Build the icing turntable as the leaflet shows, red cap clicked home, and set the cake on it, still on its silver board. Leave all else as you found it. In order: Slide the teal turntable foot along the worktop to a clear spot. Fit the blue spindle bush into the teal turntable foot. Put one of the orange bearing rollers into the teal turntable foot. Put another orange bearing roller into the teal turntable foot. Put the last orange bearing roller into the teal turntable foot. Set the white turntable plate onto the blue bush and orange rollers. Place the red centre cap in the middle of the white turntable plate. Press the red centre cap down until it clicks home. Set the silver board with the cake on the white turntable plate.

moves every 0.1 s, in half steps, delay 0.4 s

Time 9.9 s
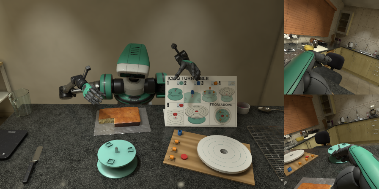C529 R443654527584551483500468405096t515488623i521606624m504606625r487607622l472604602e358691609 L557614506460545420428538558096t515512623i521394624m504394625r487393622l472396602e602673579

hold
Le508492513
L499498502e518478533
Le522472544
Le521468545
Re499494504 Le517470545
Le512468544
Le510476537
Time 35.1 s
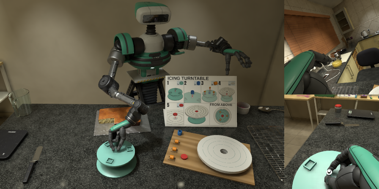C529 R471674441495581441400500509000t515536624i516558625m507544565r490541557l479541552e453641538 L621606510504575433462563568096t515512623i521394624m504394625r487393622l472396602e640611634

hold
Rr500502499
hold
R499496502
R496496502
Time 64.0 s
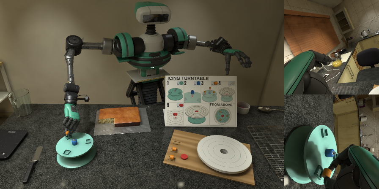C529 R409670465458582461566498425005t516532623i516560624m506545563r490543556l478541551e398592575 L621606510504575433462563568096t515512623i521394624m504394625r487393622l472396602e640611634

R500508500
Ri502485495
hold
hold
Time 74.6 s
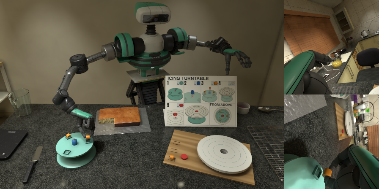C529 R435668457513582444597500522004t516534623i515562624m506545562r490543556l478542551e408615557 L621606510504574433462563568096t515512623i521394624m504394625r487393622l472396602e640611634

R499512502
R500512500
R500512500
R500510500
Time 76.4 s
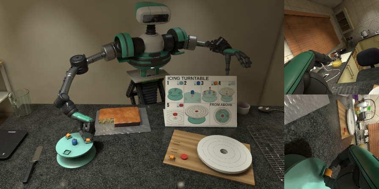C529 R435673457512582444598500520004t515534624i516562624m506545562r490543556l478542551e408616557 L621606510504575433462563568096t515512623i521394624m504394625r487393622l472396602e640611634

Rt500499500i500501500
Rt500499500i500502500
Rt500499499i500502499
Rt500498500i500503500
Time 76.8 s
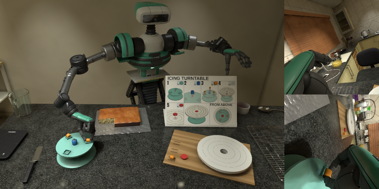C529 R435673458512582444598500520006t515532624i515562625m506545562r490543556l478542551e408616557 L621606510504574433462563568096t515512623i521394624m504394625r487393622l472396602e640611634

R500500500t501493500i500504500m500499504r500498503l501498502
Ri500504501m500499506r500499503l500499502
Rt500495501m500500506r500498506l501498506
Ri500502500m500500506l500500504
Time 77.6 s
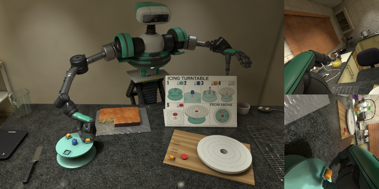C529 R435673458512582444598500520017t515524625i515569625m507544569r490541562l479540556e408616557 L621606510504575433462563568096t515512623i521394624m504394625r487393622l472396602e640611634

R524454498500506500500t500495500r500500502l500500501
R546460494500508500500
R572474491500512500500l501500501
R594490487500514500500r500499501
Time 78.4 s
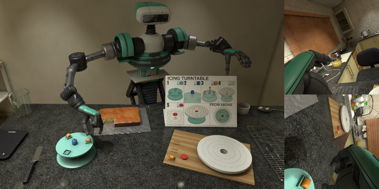C529 R449663456506582444599500511026t515518625i515575625m507543574r490541566l479540559e407613558 L621606510504574433462563568096t515512623i521394624m504394625r487393622l472396602e640611634

R615506486500518500500
R613508484500518500500e548522458
R612514486500516500500
R612518486500516500500
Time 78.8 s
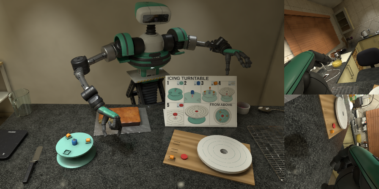C529 R472664453500583444600500500026t515518625i515575625m507543574r490540566l479539560e412618552 L621606510504575433462563568096t515512623i521394624m504394625r487393622l472396602e640611634

R612524486500516500500
R611524485500516500500
R608526485500516500500
R610526486500516500500
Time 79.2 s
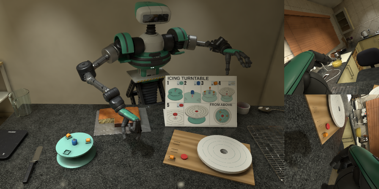C529 R494667450493583445599500488026t515518625i515575625m507543574r490540566l479539560e424624544 L621606510504575433462563568096t515512623i521394624m504394625r487393622l472396602e640611634

R608526485500516500500
R601528485500516500500
R584530487500514500500
R560534492500510500500
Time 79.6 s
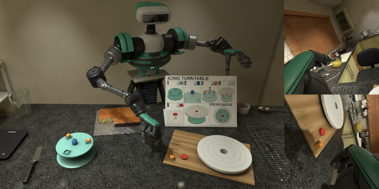C529 R517671447487584447597500478026t515518625i515575625m507543574r490540566l479539560e441629536 L621606510504575433462563568096t515512623i521394624m504394625r487393622l472396602e640611634

R534532495
R514524498498502499500
R500516500
hold
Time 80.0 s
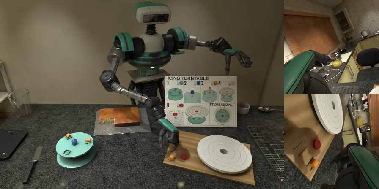C529 R535678445483584449595501469026t515518625i515575625m507543574r490540566l479539560e458632533 L622606510504575433462563568096t515512623i521394624m504394625r487393622l472396602e640611634

hold
hold
R504506501500502500500t500503500i500498500
R507512500500504500500t500506500i500496500
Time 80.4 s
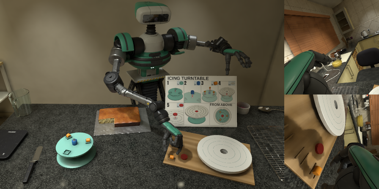C529 R536681444482584448595500468026t515518625i515575625m507543574r490540566l479539560e461634533 L621606510504575433462563568096t515512623i521394624m504394625r487393622l472396602e640611634

R510518500
R507522500502504501500i500496500e514500498
R503524500t500505499i500496500m500500499l500500499
R503522500t500502500i500499500m499500500
R500518500t500503500i500496500
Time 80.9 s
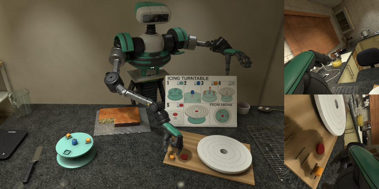C529 R537683444482584449594500466020t515523625i515572625m507543574r490540566l479539560e463634533 L621606510504575433462563568096t515512623i521394624m504394625r487393622l472396602e640611634

R500514500t500502500i500498500
R497508500t501509498i501490498m500500498r500501498l501501499
Rt499501500i499498500m501500500r500501500l501500501
Rt500505499i500495499r500500499l501500500
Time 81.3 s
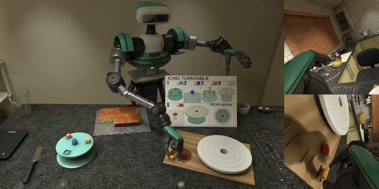C529 R538687444481584450594501465016t515526624i516570625m506543574r490540566l478539559e465635533 L622606510504575433462563568096t515512623i521394624m504394625r487393622l472396602e640611634

Rt501511497i501491497m500500498r500500497l500500498
Rt502518494i503483494m500500497r500500497l500500497
Ri502485495m500500497r500500497
Rt501515495m500500497r500500497l501501498
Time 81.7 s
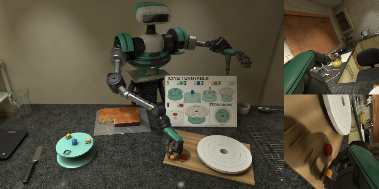C529 R538689444481584449594501465008t515530624i516564625m506543573r490541565l479539559e465635534 L621606510504574433462563568096t515512623i521394624m504394625r487393622l472396602e640611634

Ri502485495m500500497l501501498
Rt501515495m500500497r500500497l501501498
Rt501516495m500500497l500500498
Ri502485495m500500497r500501497l500500498
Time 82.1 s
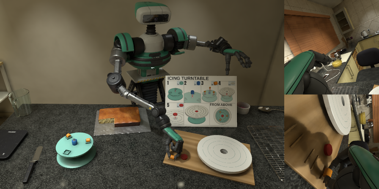C529 R538689444481584449594501465003t516534623i516561624m507543570r490540562l479539556e465635534 L621606510504575433462563568096t515512623i521394624m504394625r487393622l472396602e640611634

hold
Rm500501497l500501498
R500494500
R500484500500502500500t502515495i503484494r499501499
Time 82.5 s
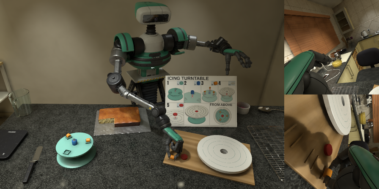C529 R538689444481584449594501465003t515534623i516561624m507543566r490540559l479540554e465635534 L621606510504575433462563568096t515512623i521394624m504394625r487393622l472396602e640611634

R497468500498504499500
R491452498500508500500
R472444497500516500500m500501500r500501499l500501499
R448446496500524500500
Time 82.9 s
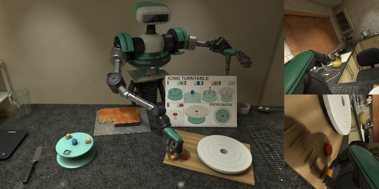C529 R538688444481584449594501465004t515534623i515562624m507544563r490541557l479541552e464635533 L621606510504575433462563568096t515512623i521394624m504394625r487393622l472396602e640611634

R419458495499532502500
R399468495499538502500
R389472492499540502500
R384474492499542502500
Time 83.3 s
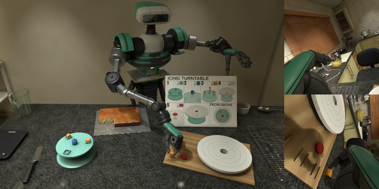C529 R534679444477584451591500458004t515534623i516562624m507545563r490542556l478542551e459633533 L622606510504574433462563568096t515512623i521394624m504394625r487393622l472396602e640611634

R384474492499542502500e446484510
R386474493499542502500e450480510
R386474493499540502500
R386474490500540500500
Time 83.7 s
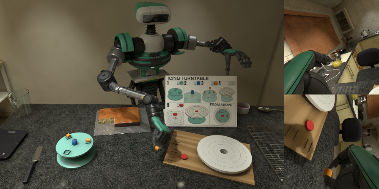C529 R513672443464583458577500436004t515534623i516562624m507545563r490543556l478542551e447631535 L621606510504574433462563568096t515512623i521394624m504394625r487393622l472396602e640611634

R383480490502542501500
R383484490500542503500
R384488492500540503500
R383492490499540502500
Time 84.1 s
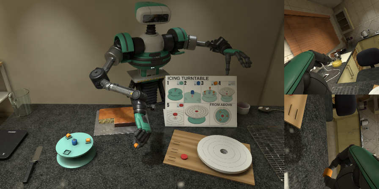C529 R487667441453583471552500415004t515534623i516562624m507545563r490543556l478542550e437628537 L621606510504575433462563568096t515512623i521394624m504394625r487393622l472396602e640611634

R380494491499540502500
R380496491500540503500
R382496492500540503500e490486500
R383496490499540502500e495484496
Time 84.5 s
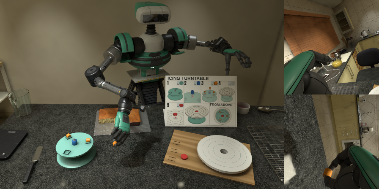C529 R465664440446583484529500404004t515534623i516562624m507545563r490543556l478542550e432626539 L621606510504575433462563568096t515512623i521394624m504394625r487393622l472396602e640611634

R383496490499540502500
R387498491499538502500
R403506493500534503500
R426514495500526503500
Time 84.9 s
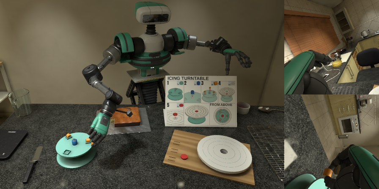C529 R441664439443582500501500400004t515534623i516562624m507545563r490543556l478542550e430623539 L621606510504574433462563568096t515512623i521394624m504394625r487393622l472396602e640611634

R456520495499516502500
R480520497499508502500
R496514499
hold
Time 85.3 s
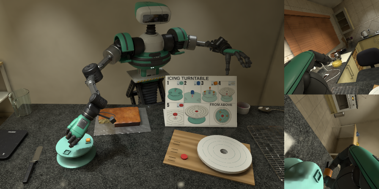C529 R419665438445582515476501403004t515534623i516562624m507545563r490543556l478542550e433622537 L621606510504574433462563568096t515512623i521394624m504394625r487393622l472396602e640611634

hold
hold
R500502500497502500500
R500506500
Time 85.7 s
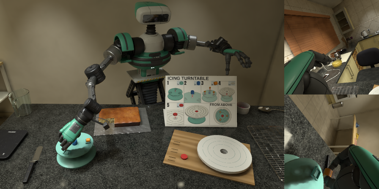C529 R415668438445582517470500405004t515534623i516562624m507545563r490543556l478542550e435623537 L621606510504575433462563568096t515512623i521394624m504394625r487393622l472396602e640611634

R500512503497502500500
R501514506497502500500
R501514506
R500512503497502500500
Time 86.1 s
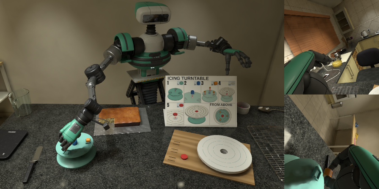C529 R415669438445582517469499405004t515534623i516562624m507545563r490543556l478542550e435623537 L621606510504575433462563568096t515512623i521394624m504394625r487393622l472396602e640611634

R499514502
R500514500
R500512500
R500508500
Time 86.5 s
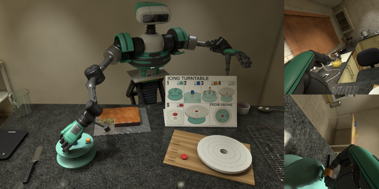C529 R415671438445582516468497405004t515534623i516562624m507545563r490543556l478542550e434625537 L621606510504575433462563568096t515512623i521394624m504394625r487393622l472396602e640611634

R500504500t503516495
hold
hold
Rt502508498i501492498
